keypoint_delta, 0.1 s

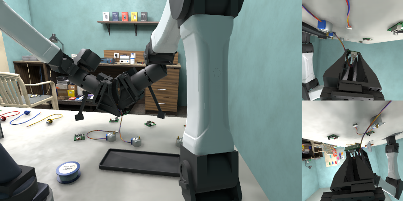R -98 206 597, -83 55 15, -18 -1 -98, 14. L -108 223 595, 88 45 -13, 17 -4 98, 34. Camera 1092, 1 29 96, 100 -2 0

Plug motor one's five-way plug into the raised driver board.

R501505499494495495497495504 L499501499497503490501502510
